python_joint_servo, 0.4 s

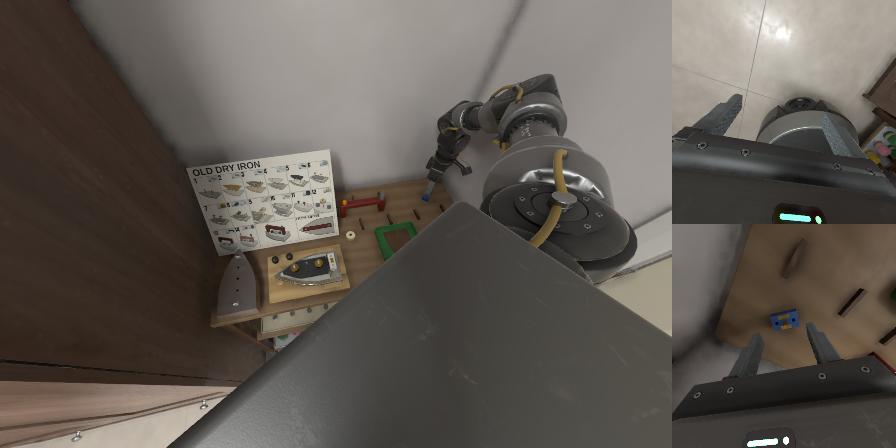R joints 76 72 -122 54 -48 21 66, 363 -745 864, 0 0 -100, -28 96 0, 60. L joints -1 4 129 36 3 -40 118, -57 452 488, 0 0 -100, 93 -36 0, 110. Torso joints 843. Base. Head -40 55. Camera 105 -47 1529, 44 -37 -82, -64 -77 0
right.servo_j([1.331, 1.251, -2.136, 0.948, -0.841, 0.363, 1.150])
right.gripper.move(0.060)
left.servo_j([-0.012, 0.073, 2.246, 0.631, 0.045, -0.697, 2.065])
left.gripper.move(0.110)
torso.move(0.843)
base.move(0.000, 0.000, 0.000)
head.move(-0.697, 0.959)

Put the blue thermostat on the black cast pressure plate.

right.servo_j([1.259, 1.217, -2.124, 0.909, -0.784, 0.384, 1.176])
left.servo_j([-0.010, 0.072, 2.246, 0.634, 0.046, -0.698, 2.065])
base.move(0.000, 0.000, 0.001)
